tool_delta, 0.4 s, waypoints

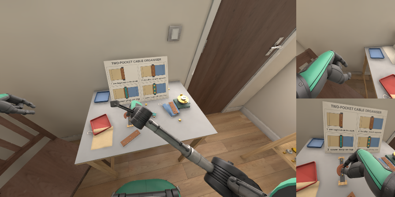R -105 444 324, -48 87 14, 20 -5 98, 0, tips 15 40 125, 16 56 126, 6 44 68, -10 41 61, -22 40 55. L -509 344 270, 36 89 28, 56 3 -83, 11, tips 15 -28 125, 15 -65 126, 7 -44 74, -10 -40 66, -21 -39 59. Base. Camera 543, 1 71 70, 100 -1 0

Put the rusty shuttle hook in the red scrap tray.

R633453588518505472501t500506498i501495498m500500500r500499500l500500500 L500500500500500500499t500500500i500500500m500500499r500500500l500500500 B500500500
